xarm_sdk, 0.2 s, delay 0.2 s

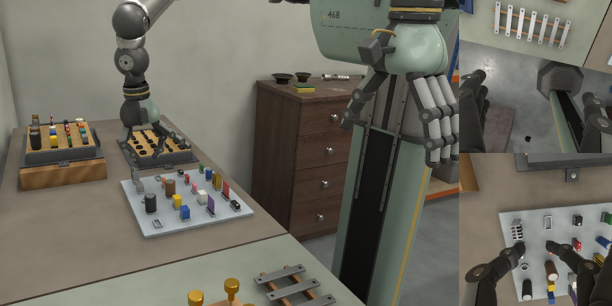R 547 -235 78, -9 1 -100, -99 14 9, 27, tips 0 -23 145, 23 103 129, 0 22 147, -23 103 129. L 400 312 273, 0 1 -100, 0 -100 -1, 126, tips 0 76 145, 23 -74 147, 0 -74 147, -23 -74 147. Base. Camera 860 598 433, -52 -77 -37, -84 55 3
right.set_servo_cartesian([547.5, -235.3, 78.4, 175.0, -0.2, -98.2])
right.set_gripper_position(185)
right.move_thumb(0.0, -23.1, 144.9)
right.move_index(23.0, 102.8, 129.1)
right.move_middle(0.0, 22.0, 146.6)
right.move_ring(-23.0, 102.8, 129.1)
left.set_servo_cartesian([400.0, 312.4, 273.5, -179.5, 0.1, 0.0])
left.set_gripper_position(850)
left.move_thumb(0.0, 75.7, 144.9)
left.move_index(23.0, -74.1, 146.5)
left.move_middle(0.0, -74.1, 146.5)
left.move_ring(-23.0, -74.1, 146.5)
base.move(0.0, 0.0, 0.0)

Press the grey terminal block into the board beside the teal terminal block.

right.set_servo_cartesian([581.2, -197.6, 49.6, 176.0, 0.0, -98.2])
right.move_thumb(0.0, -23.4, 144.2)
right.move_index(23.0, 102.7, 129.2)
right.move_middle(0.0, 21.7, 146.5)
right.move_ring(-23.0, 102.7, 129.2)
left.set_servo_cartesian([399.4, 312.9, 272.1, -179.5, 0.2, 0.0])
base.move(0.0, -0.1, 0.0)
